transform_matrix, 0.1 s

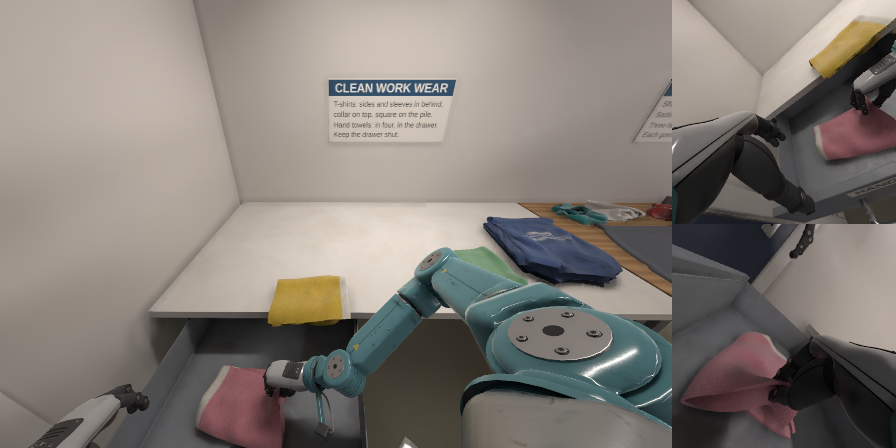R 441 -149 730, 32 18 -93, 81 46 37, 3, tips 15 34 125, 22 51 126, 4 52 127. L 455 74 902, 7 -5 -100, -85 52 -9, 88, tips 15 5 125, 21 -98 125, 4 -98 126. Base. Head -45 30. Camera 145 -64 1355, 61 -61 -50, -71 -71 0
right matrix: -0.490 0.811 0.320 0.441 0.872 0.456 0.177 -0.149 -0.002 0.366 -0.931 0.730; gripper: 0.003; thumb: 0.015 0.034 0.125; index: 0.022 0.051 0.126; middle: 0.004 0.052 0.127
left matrix: -0.520 -0.851 0.074 0.455 -0.854 0.518 -0.045 0.074 0.000 -0.087 -0.996 0.902; gripper: 0.088; thumb: 0.015 0.005 0.125; index: 0.021 -0.098 0.125; middle: 0.004 -0.098 0.126
base: 0.000 0.000 0.000
head: -0.784 0.525

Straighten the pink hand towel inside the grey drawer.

right matrix: -0.490 0.811 0.321 0.444 0.872 0.456 0.178 -0.146 -0.002 0.367 -0.930 0.739; gripper: 0.000; thumb: 0.020 0.075 0.105; index: 0.018 0.026 0.112; middle: 0.005 0.037 0.118
left matrix: -0.518 -0.852 0.074 0.455 -0.855 0.516 -0.045 0.074 0.000 -0.087 -0.996 0.902; middle: 0.004 -0.099 0.125
